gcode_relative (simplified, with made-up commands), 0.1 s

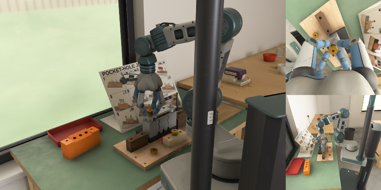R 398 141 144, 0 0 -100, 63 -77 0, 36, tips 0 -28 157, 28 0 157, 0 28 157, -28 0 158. Base. Camera -545 454 609, 89 -27 -37, -31 -95 -4

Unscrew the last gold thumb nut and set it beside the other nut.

G91 G1 X0.2 Y0.3 Z-0.2 A-0.1 B0.1 C-11.8 S36.0
